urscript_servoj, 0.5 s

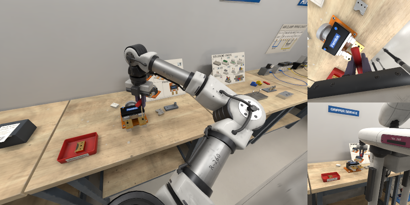R joints 77 108 -66 109 -65 105 -96, 634 -129 1068, 0 0 -100, -70 -71 0, 17. Torso joints 579. Base. Camera 250 -34 1383, 73 -31 -61, -39 -92 0
servoj([1.3393, 1.8816, -1.1568, 1.9049, -1.1305, 1.8386, -1.6767])
rq_move(216)
set_torso([0.579])
set_base([0.000, 0.000, 0.0000])

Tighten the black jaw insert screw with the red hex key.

servoj([1.3419, 1.8660, -1.1733, 1.9195, -1.1484, 1.8246, -1.6749])
rq_move(252)
set_base([0.000, 0.000, 0.0001])
